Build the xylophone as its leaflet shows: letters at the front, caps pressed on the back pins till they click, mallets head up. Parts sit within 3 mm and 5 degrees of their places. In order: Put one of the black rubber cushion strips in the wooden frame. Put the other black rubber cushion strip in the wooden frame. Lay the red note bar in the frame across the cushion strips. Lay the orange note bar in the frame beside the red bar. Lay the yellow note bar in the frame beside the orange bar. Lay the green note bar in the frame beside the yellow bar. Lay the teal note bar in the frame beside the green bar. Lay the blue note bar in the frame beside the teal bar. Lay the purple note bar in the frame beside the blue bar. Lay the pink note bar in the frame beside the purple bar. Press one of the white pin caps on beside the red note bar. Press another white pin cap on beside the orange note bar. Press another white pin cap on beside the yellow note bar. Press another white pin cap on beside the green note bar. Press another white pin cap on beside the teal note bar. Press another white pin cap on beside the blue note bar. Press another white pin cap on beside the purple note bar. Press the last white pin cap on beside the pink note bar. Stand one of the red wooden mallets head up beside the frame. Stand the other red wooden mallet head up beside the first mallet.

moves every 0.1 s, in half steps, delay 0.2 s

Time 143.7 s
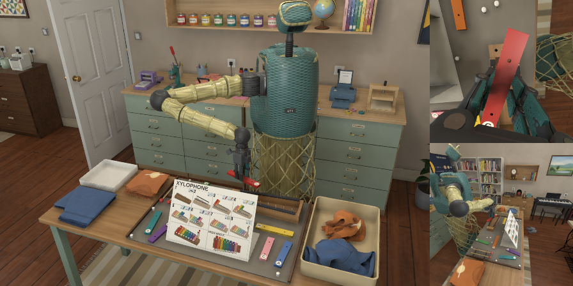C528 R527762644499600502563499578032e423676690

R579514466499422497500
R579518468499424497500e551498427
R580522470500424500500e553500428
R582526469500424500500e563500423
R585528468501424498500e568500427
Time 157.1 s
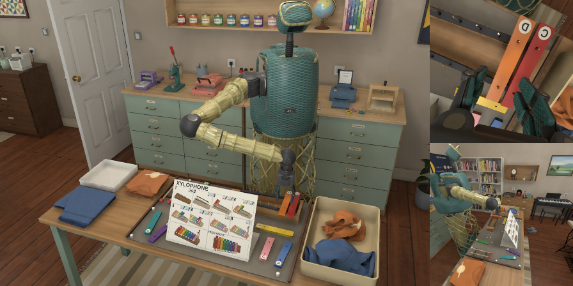C528 R576779620500600501597500476059e464689639

R466484427500424500500e480466514
R465508429500424500500e482482513
R466526432500424500500e488490510
R468542439500424500500e488500510
R471558446500428500500e493508506
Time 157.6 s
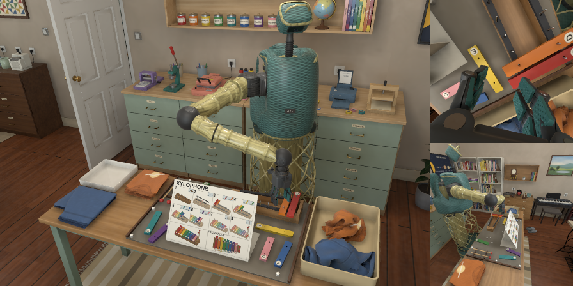C528 R567772602500600501591499542059e461681640

R479580466500434500500
R487580484498444499500
R494570500497462501500
R502556511497480501500
R505544510
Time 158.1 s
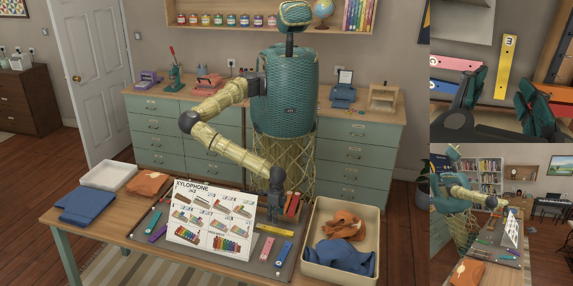C528 R560788590500600502546498589059e463686639

R504536506
R502522501
R501510498
hold
hold
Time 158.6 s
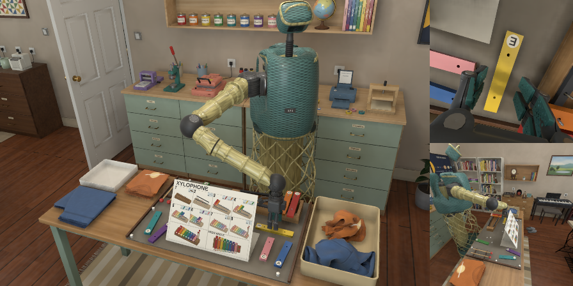C528 R561798593500600501538499592059e465691638

R499520497502500501492
R497538497e488510510
R499542497
R501536496
R501520496
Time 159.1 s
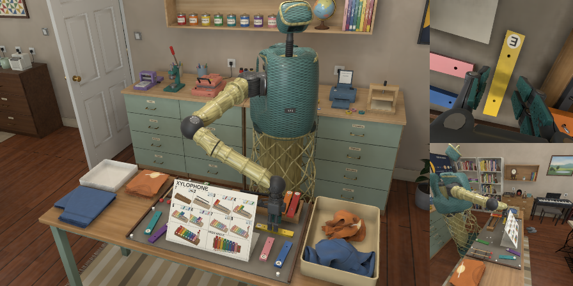C528 R560802593500600501538499592051e466693638

hold
R501504498
R501504498500500500460
R501504498500500500460
R501504498500500500460
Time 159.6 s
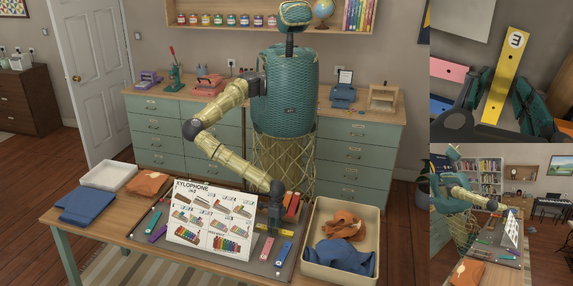C528 R561806593500600501539499592051e467696638

R501504498500500500467
hold
hold
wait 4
R499490497
R499470497
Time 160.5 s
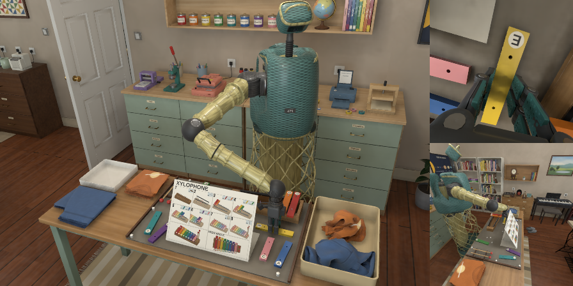C528 R561806593500600501538499592032e467696638

R501446496
R503428499500504500500
R505410508502524501500e464446521
R506402519502548501500
R509410533502564501500
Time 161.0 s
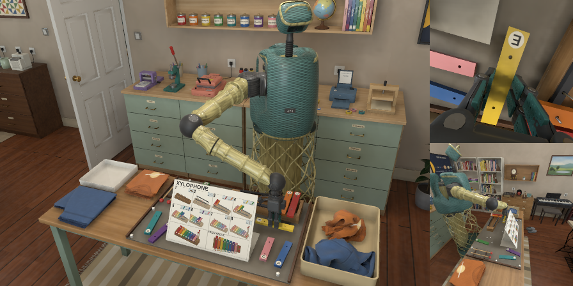C528 R561795593500600500540500592032e464689639

R514426548502574501500
R519446563502578501500e470470523
R520464572500580500500e473484526
R521486579503580499500e478496519
R521504579503578499500e484506515
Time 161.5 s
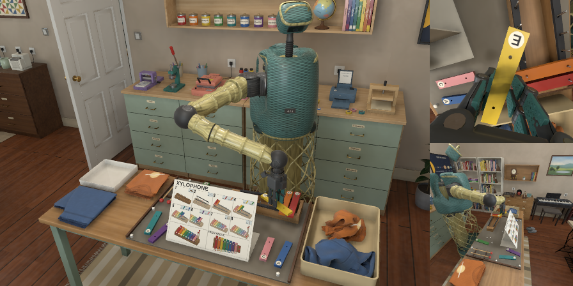C528 R564772604500600500585500553032e458680643

R522528577502574501500
R520540565500566500500
R514548548500552500500
R508546531503536499500
R504542517503524499500
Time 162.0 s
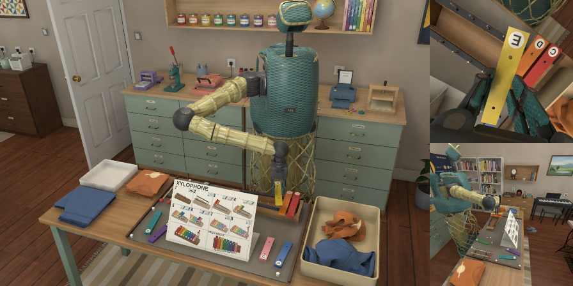C528 R569774626500600501599500485032e456685645

R503536508500516500500
R502522501
R501508496500502500500
hold
hold
